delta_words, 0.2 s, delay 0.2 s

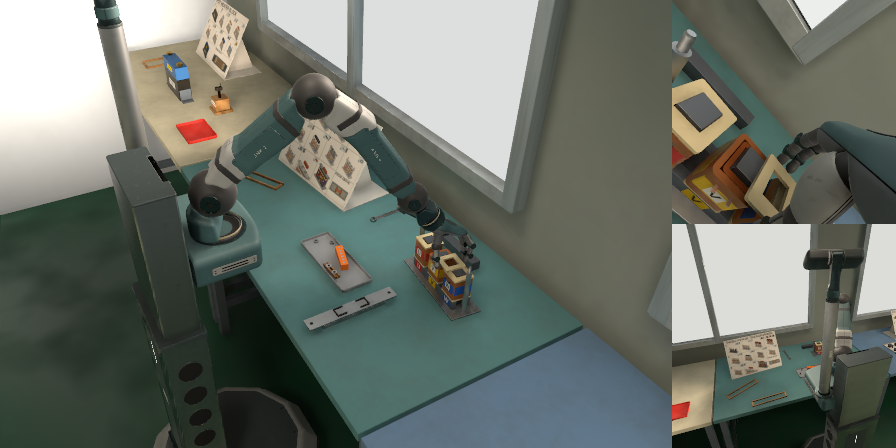R 299 1025 1246, 7 98 -21, 94 0 34, 64, tips 14 7 124, 24 86 126, 7 86 126. Base. Camera 1994, 0 59 81, 100 1 0

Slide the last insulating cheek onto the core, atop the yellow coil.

R right 0 close 11t501505500i500494500m500495500 B500500500
